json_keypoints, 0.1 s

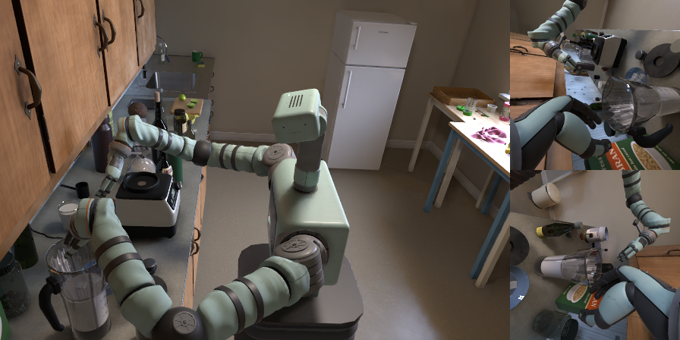R 568 -119 372, 56 10 -82, -18 98 0, 28, tips 13 19 104, 17 59 105, 3 60 105. L 556 154 391, 56 10 -82, -18 98 0, 27, tips 13 -19 104, 18 -58 105, 3 -60 105. Base. Camera 189 869 1036, -6 -87 -50, -100 3 7
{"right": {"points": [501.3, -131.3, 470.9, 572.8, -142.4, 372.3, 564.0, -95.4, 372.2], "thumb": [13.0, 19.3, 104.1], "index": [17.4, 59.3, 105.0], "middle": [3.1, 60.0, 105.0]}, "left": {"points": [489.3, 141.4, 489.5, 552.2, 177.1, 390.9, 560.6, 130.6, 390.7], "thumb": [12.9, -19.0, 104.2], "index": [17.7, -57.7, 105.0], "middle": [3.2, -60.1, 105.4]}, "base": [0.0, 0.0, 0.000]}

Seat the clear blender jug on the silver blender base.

{"right": {"points": [509.8, -84.4, 453.9, 581.7, -95.2, 355.5, 573.0, -48.3, 355.5], "thumb": [13.2, 19.0, 104.0], "index": [17.6, 58.8, 105.0], "middle": [3.0, 59.9, 105.1]}, "left": {"points": [493.5, 135.1, 461.7, 556.7, 171.5, 363.6, 565.5, 125.3, 363.3], "thumb": [12.9, -18.9, 104.5], "index": [17.7, -59.9, 105.3], "middle": [3.2, -59.4, 105.4]}, "base": [0.0, -0.1, 0.000]}
